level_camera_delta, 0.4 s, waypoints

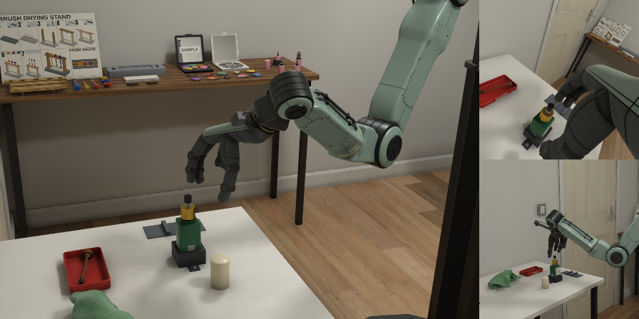R -51 495 1112, -26 96 -10, -61 -8 79, 76, tips 20 9 148, 31 104 150, 8 104 150, -13 48 80. Camera 685, 1 37 93, 100 -2 0

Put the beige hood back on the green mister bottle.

R545566474466493541501t500500500i500500500m500500500r500500500
